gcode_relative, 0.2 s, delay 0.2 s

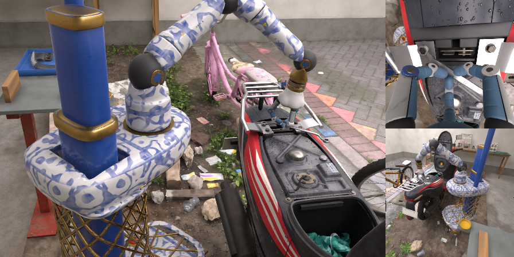R 467 -261 56, -5 15 -99, 29 -94 -16, 12, tips 0 -13 129, 15 8 132, -11 5 132. Base. Camera -671 -775 705, 68 55 -49, 64 -76 3

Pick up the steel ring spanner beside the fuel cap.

G91 G1 X-2.4 Y-1.1 Z-0.5 A-1.7 B-0.4 C-2.8 S0.0
